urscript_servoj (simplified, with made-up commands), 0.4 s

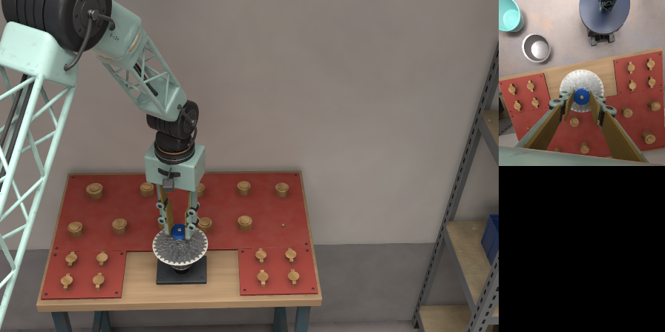R joints 30 35 115 0 31 168, 626 -337 166, 0 0 -100, 31 95 0, 40. Torso joints 156. Base. Camera -514 -428 1343, 76 -5 -65, -4 -100 3
servoj([0.5170, 0.6042, 2.0018, 0.0067, 0.5351, 2.9350])
rq_move(197)
set_torso([0.156])
set_base([0.000, 0.000, 0.0000])

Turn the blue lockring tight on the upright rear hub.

servoj([0.5166, 0.6059, 2.0020, 0.0029, 0.5329, 2.8509])
rq_move(178)
set_base([0.000, 0.000, -0.0001])
